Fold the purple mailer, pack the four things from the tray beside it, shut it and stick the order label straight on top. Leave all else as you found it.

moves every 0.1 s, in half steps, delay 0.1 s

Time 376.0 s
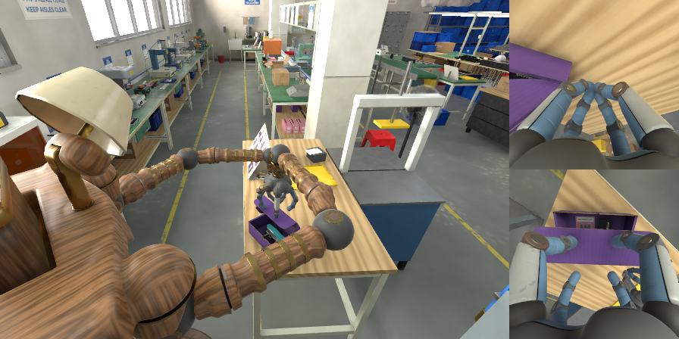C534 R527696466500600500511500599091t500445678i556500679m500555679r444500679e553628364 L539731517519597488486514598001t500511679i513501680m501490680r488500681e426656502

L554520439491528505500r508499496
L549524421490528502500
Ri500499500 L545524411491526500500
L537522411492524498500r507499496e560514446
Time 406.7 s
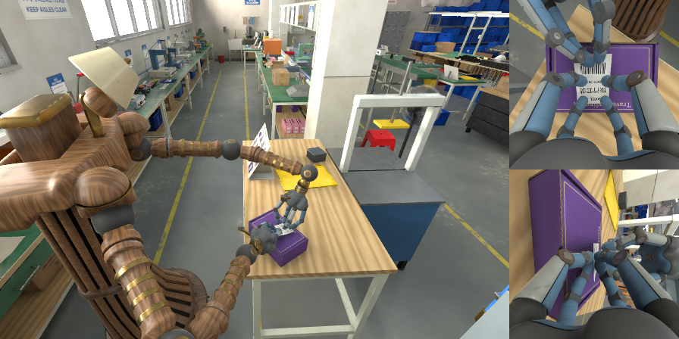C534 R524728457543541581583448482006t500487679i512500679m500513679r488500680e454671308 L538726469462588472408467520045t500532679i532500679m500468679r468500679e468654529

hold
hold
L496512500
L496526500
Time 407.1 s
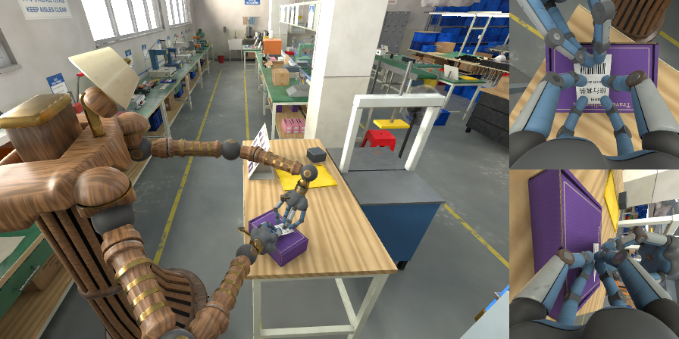C534 R524728457543541581583448482006t500487679i512500679m500513679r488500680e454671308 L538727469462588472408467520045t500532679i532500679m500468679r468500679e468655529

L496528500
L496520500
Lm500499501
hold
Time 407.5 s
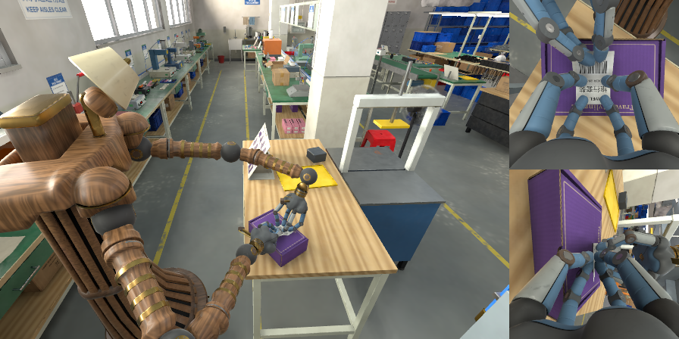C534 R524728457543541581583448482006t500487679i512500679m500513679r488500680e454671308 L538731469463588472408467520042t500532679i532500679m501470677r471502678e468657528

Lm498497502r496498502
Rt500501499m500498499r503500498 Lm498496502r495497502
Rt500501500i499500500m500499500r501500500 Lm498495503r494497502
R497496501t500499500i501500500m500501500r499500500 Lm497495503
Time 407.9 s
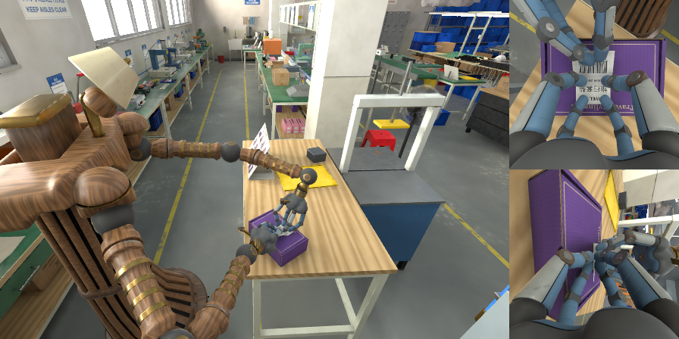C534 R524728457543541581583448482006t500487679i513500679m500513679r488500680e454671308 L538731469463589472408467520042t500532679i532500679m501471677r471502677e468657528

Rt500498500i502500500m500501500r498500500 Lm497494503r493496503
R497496501t500497500i502500500m500502500r498500500 Lm497493503
R497494501t500497500i503500500m500503500r497501500 L495508502r493496503
Rt500494500i506500500m500506500r492501500 Lm497492504r492495503
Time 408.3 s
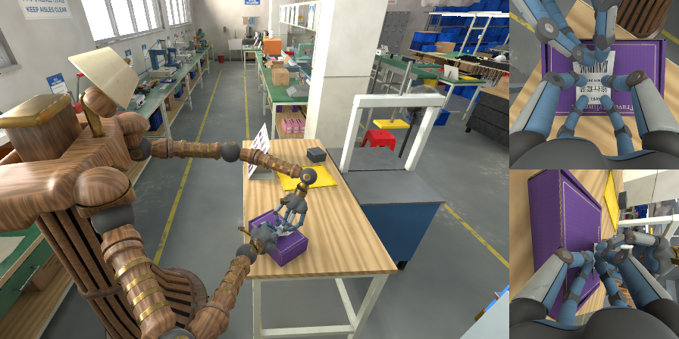C534 R524727457543541581583448482010t500485678i515500679m500515679r487498679e454671308 L538731468463588472408467520042t500532679i532500679m501471678r470502678e468657528

R496494500t500492500i508500500m500508500r487502499 Lm497491504
Rr487503499 Lr491495504
R499496497r491503499 L495508502m497490504r491495504
R495496496r495502500
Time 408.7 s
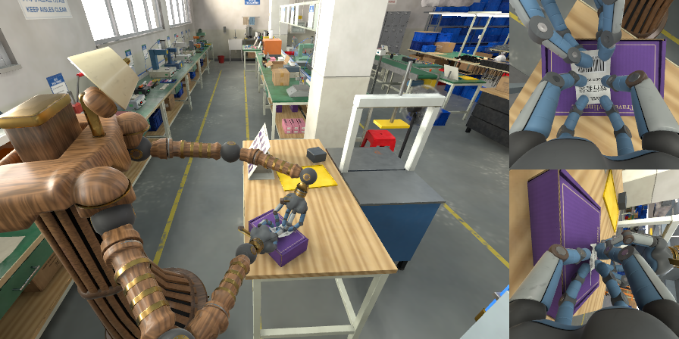C534 R523727457543541581583448482025t500478678i522500679m500522679r474500678e454670308 L538731468463589472408467520042t500532679i532500679m501470678r470500678e468657528

R483492490 Lr490496504
R472488480r501501500 Lm496489504
R464486473t500501500i497500499m500498499r504499498 Lr489495504
R464488473r506498497 Lm495488504r488495504
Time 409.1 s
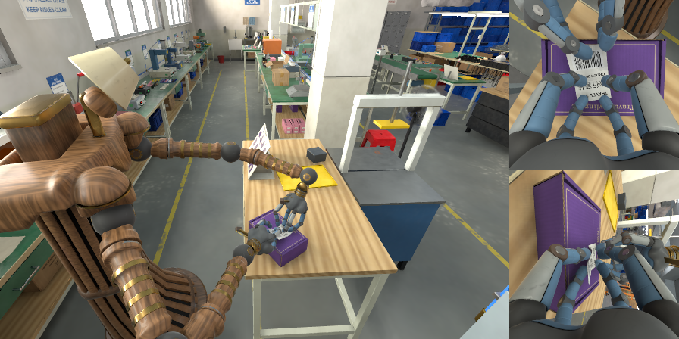C534 R519725453543540581583448482025t500478678i522500679m500522679r468502680e449669304 L538730468463588472408467520043t500532679i532500679m501470678r470500678e468657528

R476492485 Lr488496504
hold
R499500502m500499500r501500500 Lm497489504r489497504
Rr501500500
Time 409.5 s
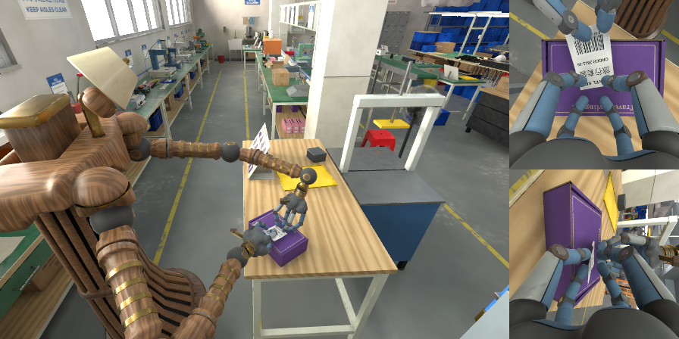C534 R516724451543541581583448482023t500478678i520500678m500521678r473500678e447668302 L538730468463588472408467520044t500532679i532500679m500469679r469499678e468657528

Lr488497505
Rt500501500r501500500 Lr488498505
R499500502 Lm497488504
Ri499500500m500499500 Lr487498505
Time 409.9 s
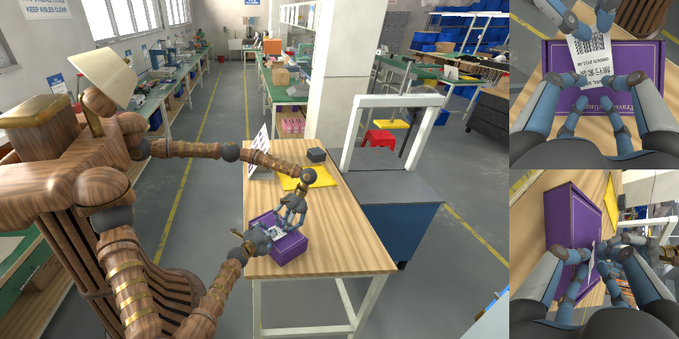C534 R516724451543541581583448482022t500479679i520500678m500520678r474500678e447668302 L538730468463589472408467520044t500532679i532500679m500469679r469499678e468657528

R500500500
hold
Lm497488504r486498505
hold
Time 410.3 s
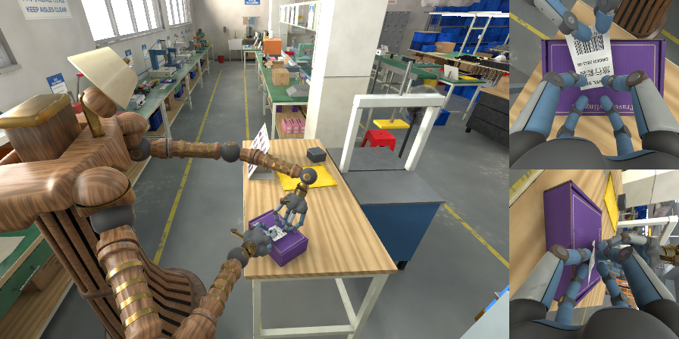C534 R516724451543541581583448482021t500479678i519500678m500519678r474500678e447668302 L538730468463589472408467520044t500532679i532500679m500469679r469499679e468657528

L496498505
Rm500501500 L499472506m497487504r485499505
R500496509498504499500 L499464506
R505492518495510497500e510528516 L497476503m501502499r500501499
R507490523495514496500e511542523 Lm502509497r510501497
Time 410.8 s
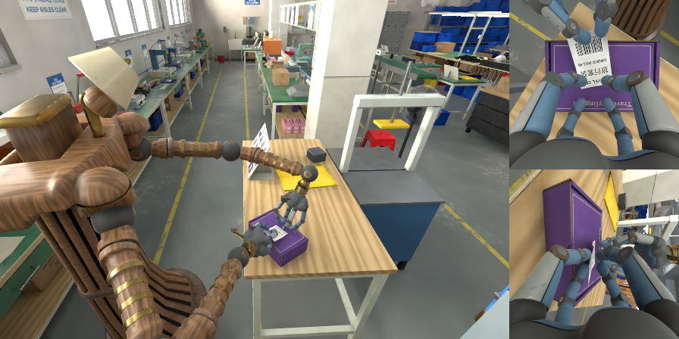C534 R517724452545541579583448480021t500479679i519500678m500520678r474500678e447671303 L539726469462588472408467520056t500532679i532500679m497457682r456498683e468655529

R508492526495516496500e511550525 Lm502510497r511501496
R511496525495514497500e513552530 Lr508501497
R511502525495512497500e514548531 Lm501503499
R510508522495512496500e514544531
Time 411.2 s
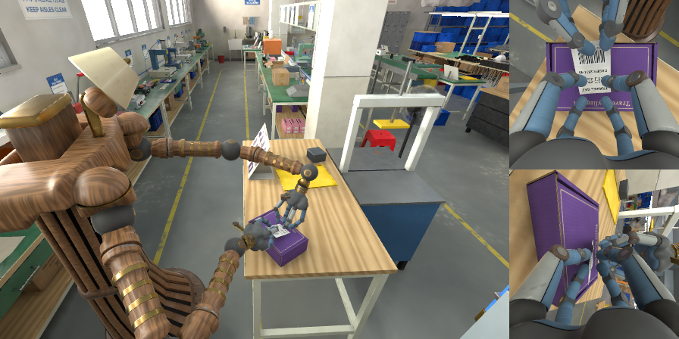C534 R520723457554543572579445474021t500479679i519500678m500520678r474500678e450681309 L538725469462588472408467520046t500532679i532500679m499467679r467500679e468655529

R507512519497510497500e510540527
R505510513498506499500e504532520
Re504514511
hold
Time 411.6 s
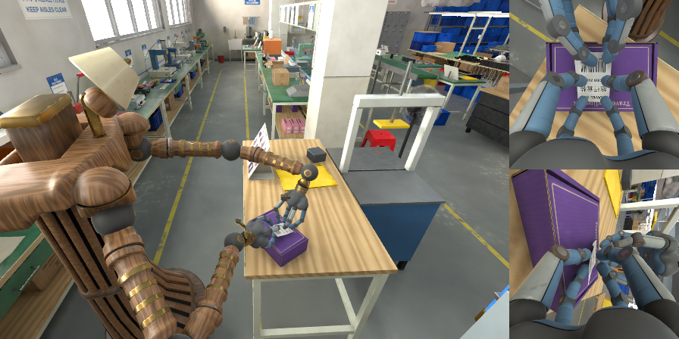C534 R522726460558544568577443471021t500479679i519500678m500520678r474500678e451687312 L538725469462588472408467520045t500532679i532500679m500467679r468500679e468655529

hold
L497498501
hold
hold
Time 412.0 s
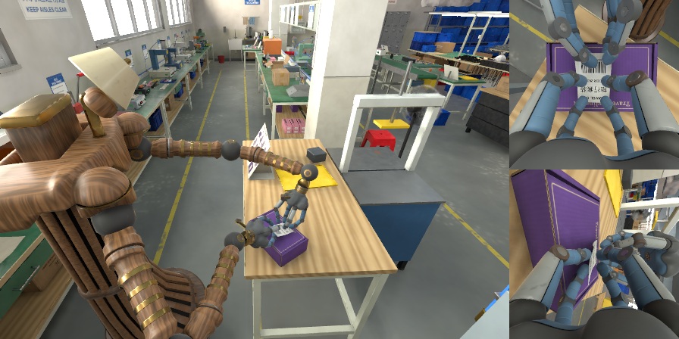C534 R522726460558544568577443471021t500479679i519500678m500520678r474500678e451687312 L538725469462588472408467520045t500532679i532500679m500467679r468500679e468655529

L492514498
L488530497e503510488
L490530498e501512487
L496518500
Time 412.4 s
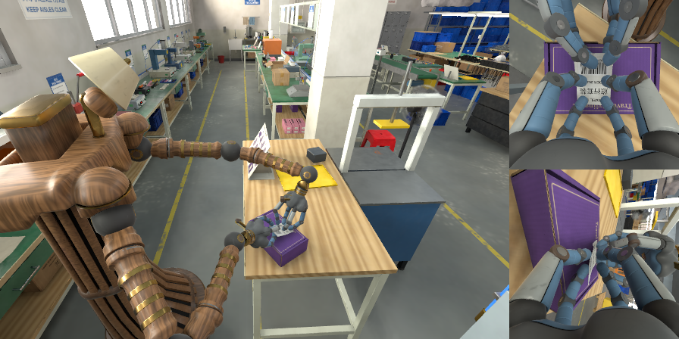C534 R522726460558544568577443471021t500479679i519500678m500520678r474500678e451687312 L537730468462588472408467520045t500532679i532500679m500467679r468500679e468656529

L496516500
L495520502
Lr496498502
Lm497494504r493497504
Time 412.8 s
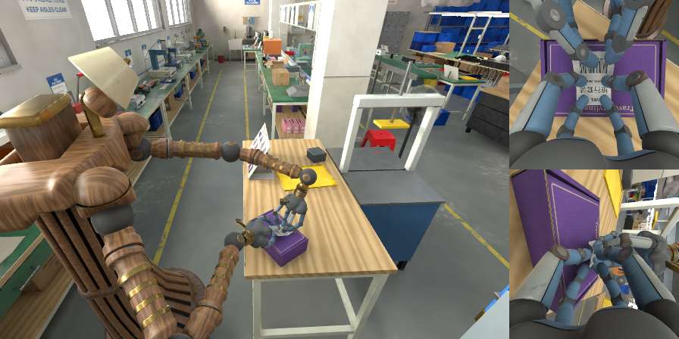C534 R522726460558544568577443471021t500479679i519500678m500520678r474500678e451687312 L538732468463588472408467520039t500532679i532500679m502474676r474502676e468657529

L494512499m496492504r492497505
Lm496490505r490496505
Lm495489505r489496505
Lm495488505r488495506
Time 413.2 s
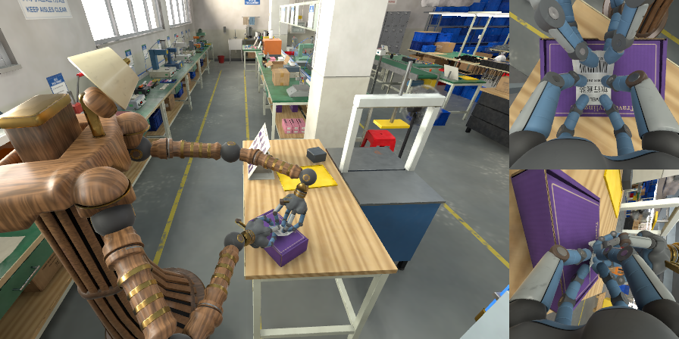C534 R522726460558544568577443471021t500479679i519500678m500520678r474500678e451687312 L538731468463589472408467520039t500532679i532500679m502474676r474502676e468657529

R496498498 Lm495487506r487495506
R491498496 Lm495486506r486495506
R489498495 Lm494485506r485495506
R490496493 Lm494484506r484494507
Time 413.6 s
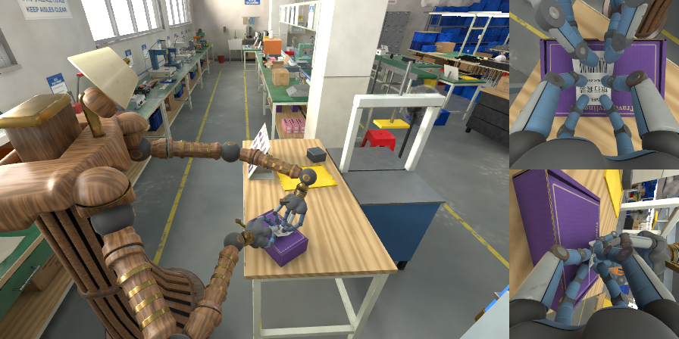C534 R521726459558544568577443471021t500479679i519500678m500520678r471499679e450687312 L538731468463589472408467520039t500532679i532500679m502473677r473502677e468657528

R492496494 Lm494483506r483494507
Lm494482507r482494507
Lm494481507r481494507
Lm494480507r480494507
